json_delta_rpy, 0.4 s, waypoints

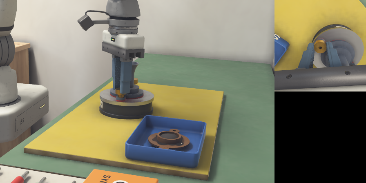R 510 -243 85, 0 0 -100, -65 76 0, 24. Camera 694 -1129 325, -16 95 -27, 98 18 4

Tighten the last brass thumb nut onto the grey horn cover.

{"arm": {"position": {"x": -0.9, "y": -0.1, "z": -0.2}, "rotation": {"roll": -0.1, "pitch": -0.1, "yaw": 0.1}, "grip": 0.35}}
